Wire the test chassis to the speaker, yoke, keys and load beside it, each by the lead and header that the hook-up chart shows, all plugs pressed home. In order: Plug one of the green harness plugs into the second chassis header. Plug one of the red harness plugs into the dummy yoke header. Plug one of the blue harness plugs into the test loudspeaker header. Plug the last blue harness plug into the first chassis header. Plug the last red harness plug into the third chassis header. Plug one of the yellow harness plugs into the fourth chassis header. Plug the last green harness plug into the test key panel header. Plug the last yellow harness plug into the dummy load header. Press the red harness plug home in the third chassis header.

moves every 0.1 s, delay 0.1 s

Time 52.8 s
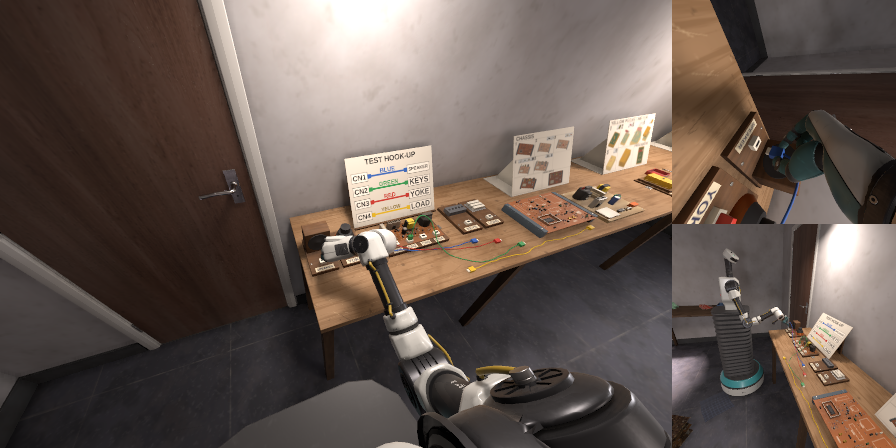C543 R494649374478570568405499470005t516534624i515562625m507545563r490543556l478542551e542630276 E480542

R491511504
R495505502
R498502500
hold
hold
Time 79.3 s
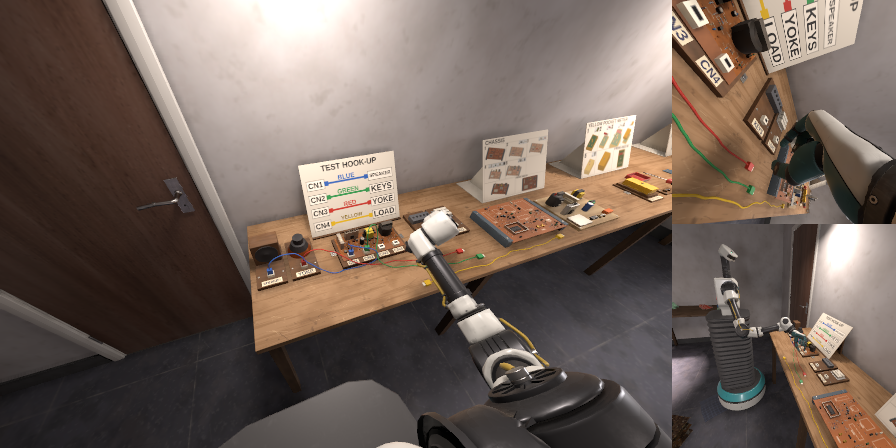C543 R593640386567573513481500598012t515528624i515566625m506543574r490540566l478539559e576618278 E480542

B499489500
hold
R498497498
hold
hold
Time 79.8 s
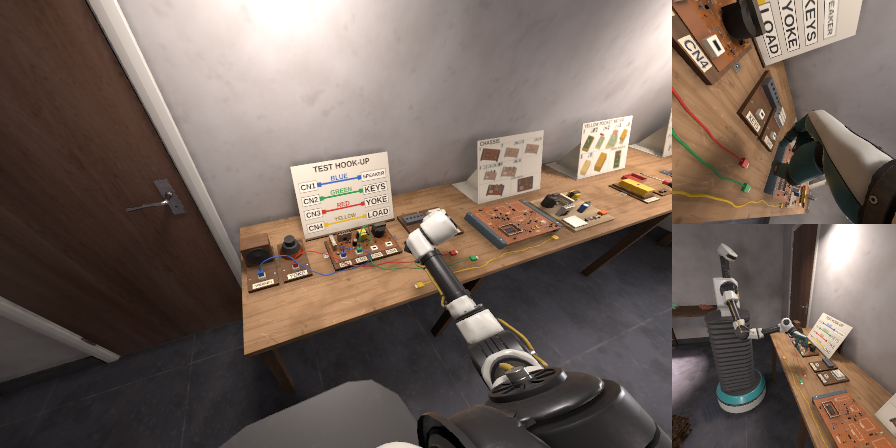C543 R593639385567573513481500598012t515528624i515566625m506543574r490540566l478539559e576618278 E480542

hold
hold
hold
hold
hold
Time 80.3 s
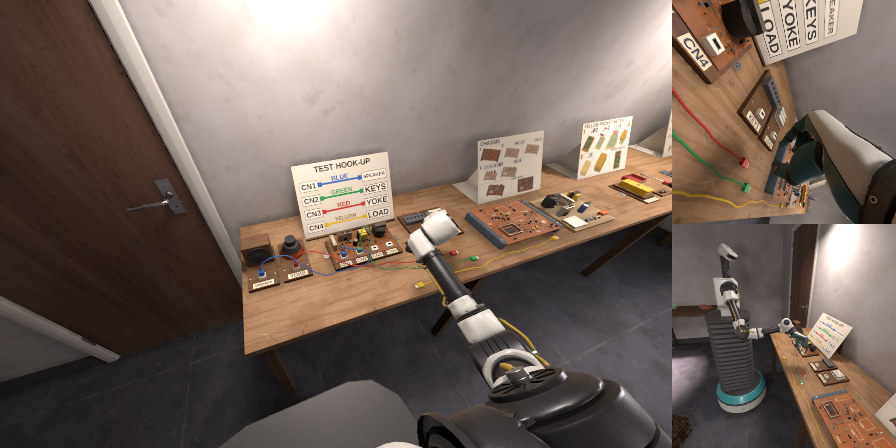C543 R594640385567573513481500598012t515528624i515566625m506543574r490540566l478539559e577618278 E480542

hold
R508509501
R518521503500499500500
R528534504
R532539504500498500500
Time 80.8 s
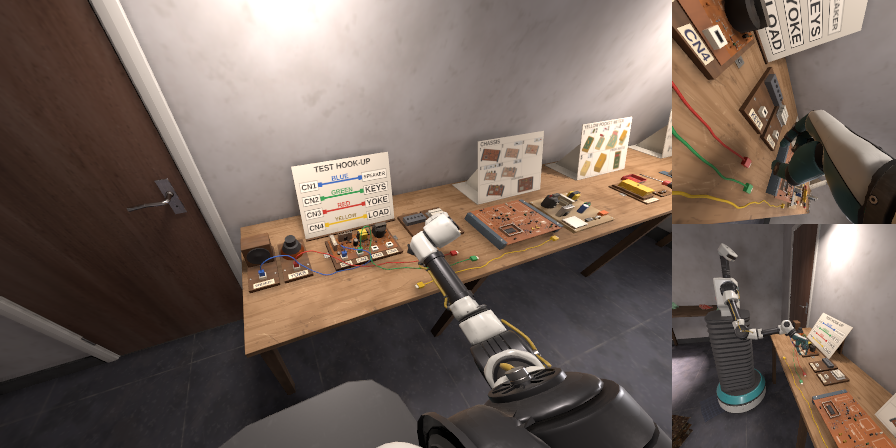C543 R596642386567573513481500598012t515528624i515566625m506543574r490540566l478539559e579617278 E480542

R530538504
R525532504500498500500
R517524503
R511516502
R504507500
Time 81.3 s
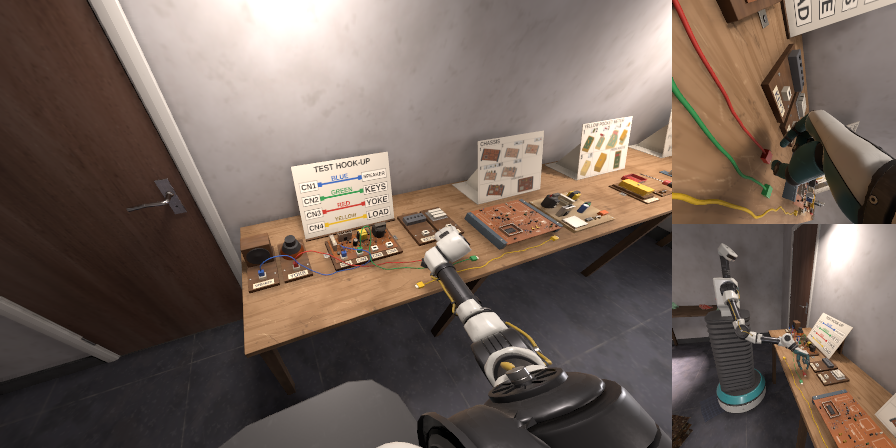C543 R611662389566574514478501598012t515528624i515566625m506543574r490540566l478539559e578617280 E480542

R501501499
hold
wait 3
R499497499
hold
hold
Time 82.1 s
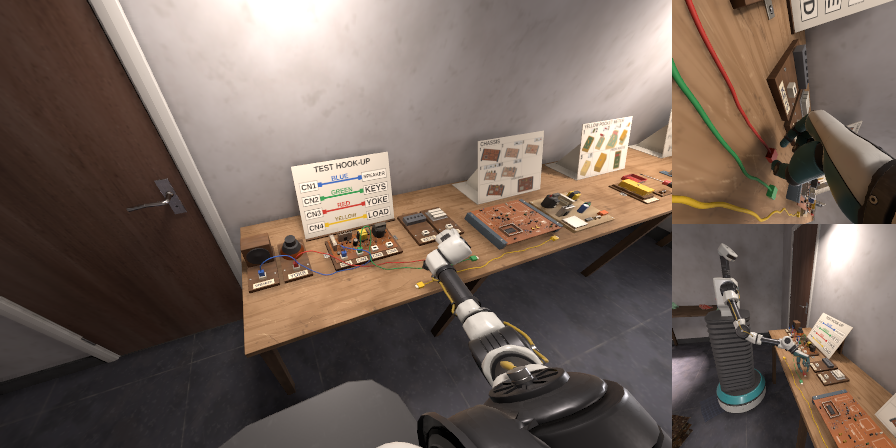C543 R613665389566573515478500598012t515528624i515566625m506543574r490540566l478539559e577617280 E480542

hold
R503502500
R505505501501499499500
R504506501
R502506500500499500500
R500504499
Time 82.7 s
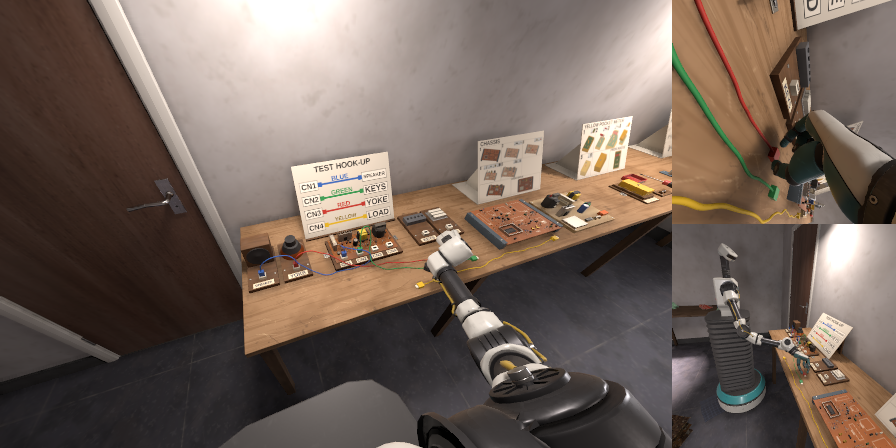C543 R614667390567573516477500597012t515528624i515566625m506543574r490540566l478539559e577617281 E480542

R499503499500499500500
hold
hold
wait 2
Rt500504500i500495500
hold
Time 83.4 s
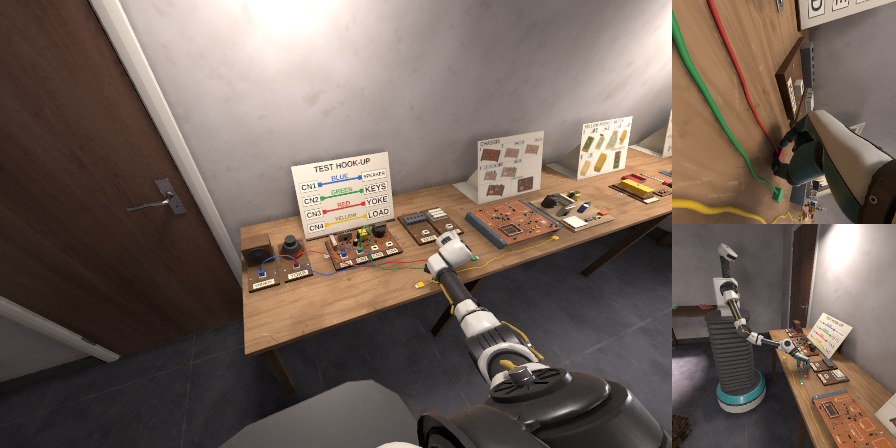C543 R615668390566573516476500597012t515528624i515566625m506543574r490540566l478539559e576617282 E480542

Rt500505500i500494500
Rt500504500i501493500
Rt500504500i501493500
R500499498t501502500i501495499
Rt501507498i502491497m500500499r500500499l501500499
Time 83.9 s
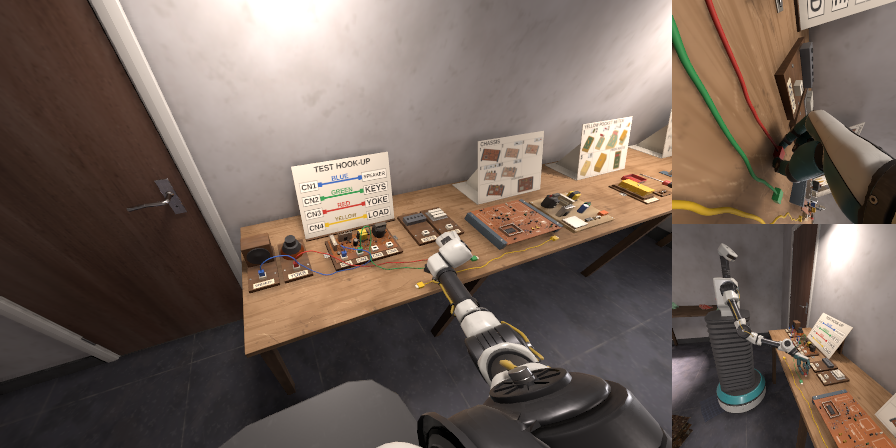C543 R615668390566573517476500597006t515532625i515562627m506544574r490540566l478539559e576617282 E480542

Rt501513496i502486495m500500497r500500497l501500497
Rt501515495i502485494
R499495499t501516495i503483494m500500497r500500497
R499491499t501514496i502485495m500500497r500500497l501501497
R500485499t501512497i502487496m500500497
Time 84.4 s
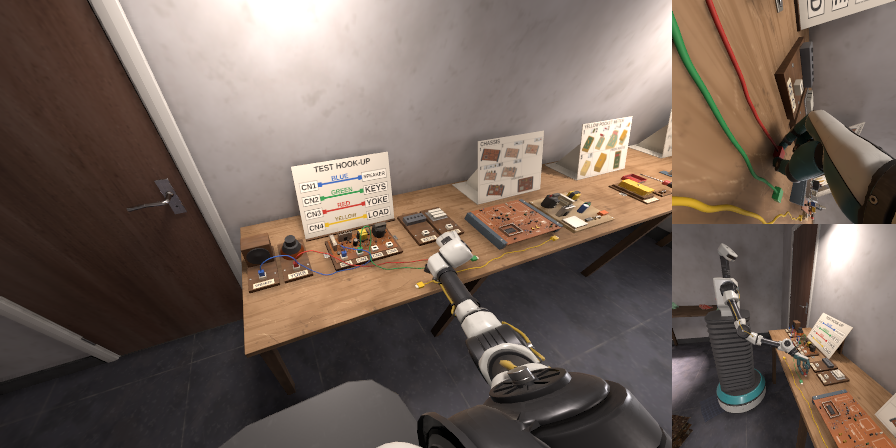C543 R615668390566573516476500597004t515533624i515560626m506544571r490540563l479539557e576617281 E480542

R500482499t501508498i501491498m500500497r500500497
R499482500t501507498i501492498m500500497r500500497l500500498
R499485499m500500497r500501498l500501498
R499491499m500500497
Rl500501500
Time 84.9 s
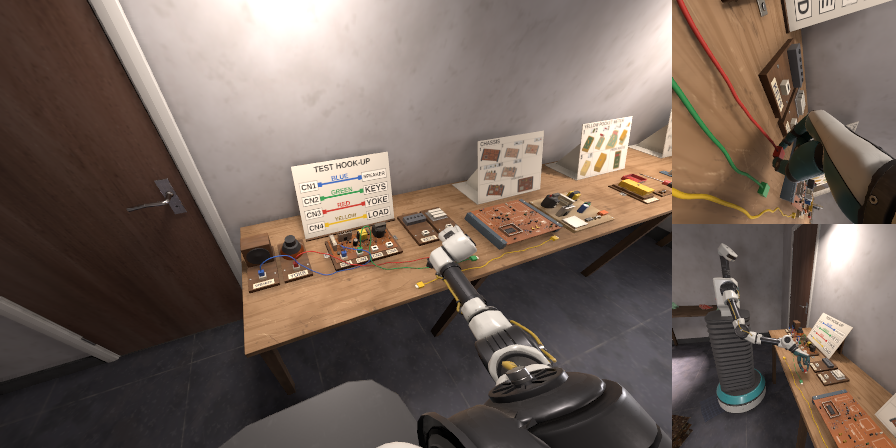C543 R615661389566573516476500597005t515532625i515561626m507544566r490540559l479540553e580615280 E480542

Rr499502499
R499498499
hold
R496491498501501501500t501511497i502489497l500500499
R490478496502503504500m500501499r500501499
R481470493505507509500m500501498r500501498l500501499
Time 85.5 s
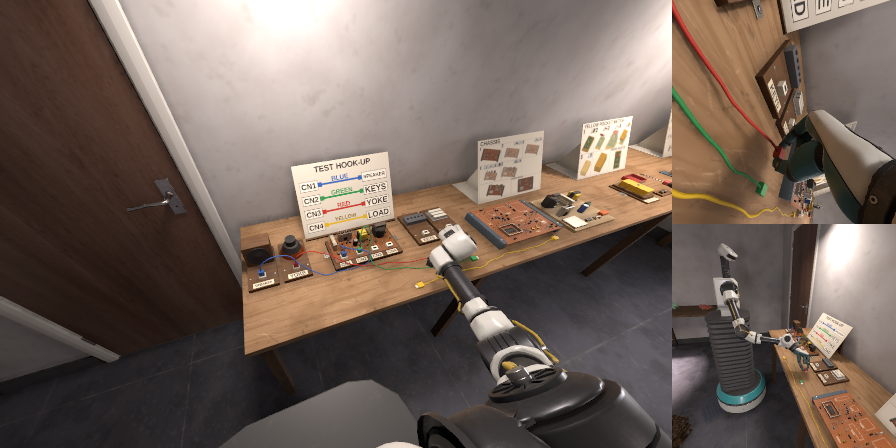C543 R614660389566573516477500597005t515532625i515561626m507544565r490542558l479541553e581615279 E480542

R472470491508513516500t501512496i502488496l500501499
R468477491511517521500t501515496i502486495
R467484492512518523500t502517495i503483494
R468491491512518523500t502519494i503482493
R469494492512519523500t502512496i502488496m500500499
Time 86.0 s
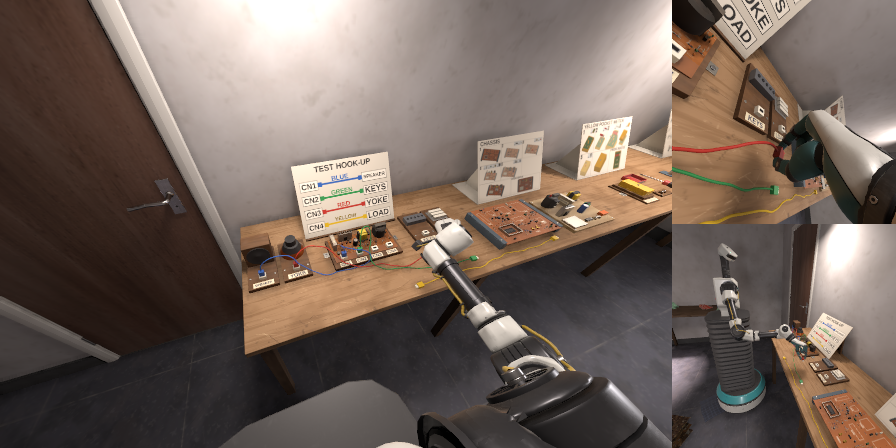C543 R598648386543589517506479598005t515533625i517560626m507545563r490543556l478542551e585614274 E480542

R470495492513519524500t502511497i501489497
R471496492513519524500
R472496492513519524500i500489496
R472497492512519524500
R472497491512519524500
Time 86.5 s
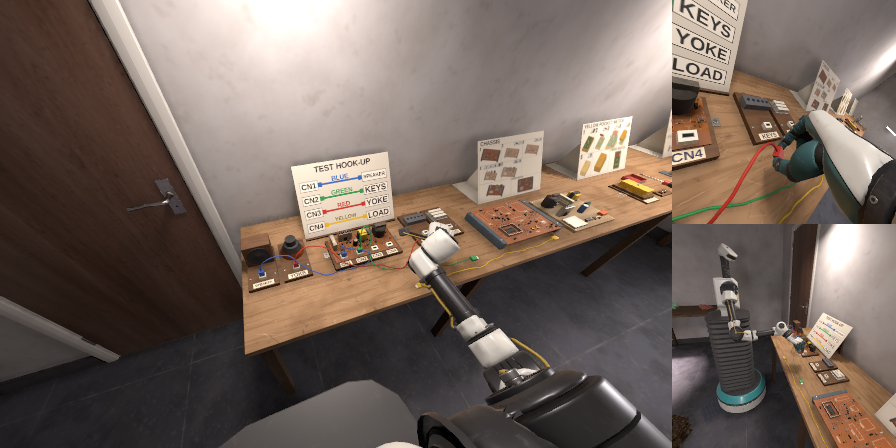C543 R582647382511595530549469582005t515532625i516560626m507545562r490543556l478542551e581619269 E480542

R471497491513519524500
R469498491513518523500
R468498491513518523500
R465498491513519524500
R462499490512519524500
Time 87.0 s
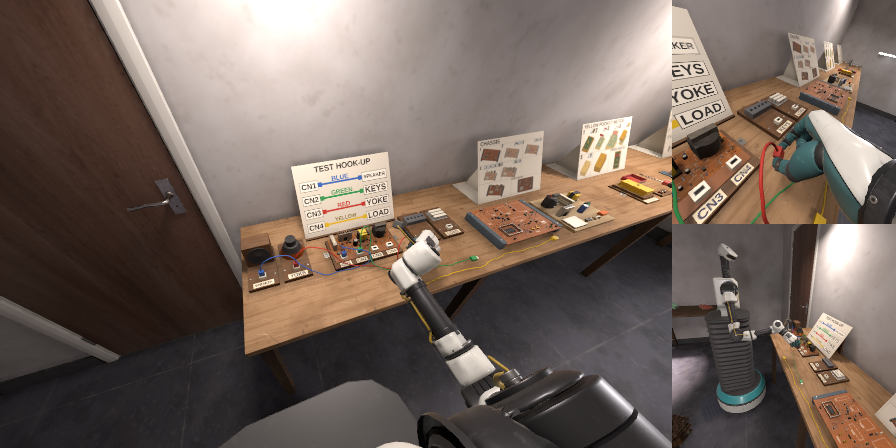C543 R567646379488586550580479556005t515532625i515560626m507545562r490543556l478542551e571627264 E480542

R460501492511516520500
R460505495508512515500
R465508499505507510500
R472511502
R481512504
